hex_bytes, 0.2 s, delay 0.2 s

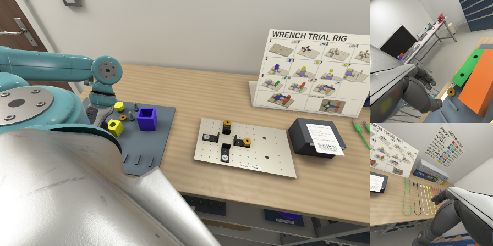R 549 174 21, 0 100 1, 76 -1 64, 96, tips 15 -12 123, 21 106 124, 4 106 125. L -247 422 268, -1 100 -5, 37 5 93, 35, tips 15 -22 124, 24 -72 125, 6 -72 125. Base. Head 50 50. Camera 519, 0 76 65, 100 0 0

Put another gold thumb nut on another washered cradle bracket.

80080080080080080000080080080080080080080080080080F7FC8AF8047FE80FA1B800800800800800800800800800800800800800800
